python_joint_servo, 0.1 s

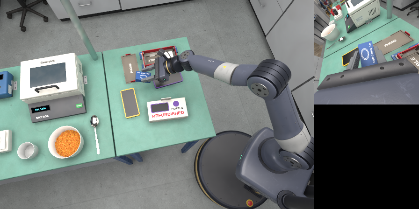R joints 7 54 66 -101 -39 -97, 762 48 107, 69 53 -49, 57 -82 -9, 45. Torso joints 519. Base. Camera 454 383 977, 19 -27 -94, -83 -56 -1
arm.servo_j([0.130, 0.943, 1.154, -1.755, -0.681, -1.691])
arm.gripper.move(0.045)
torso.move(0.519)
base.move(0.000, 0.000, 0.000)

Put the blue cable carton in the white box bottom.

arm.servo_j([0.223, 1.034, 0.946, -1.970, -0.852, -1.568])
arm.gripper.move(0.043)
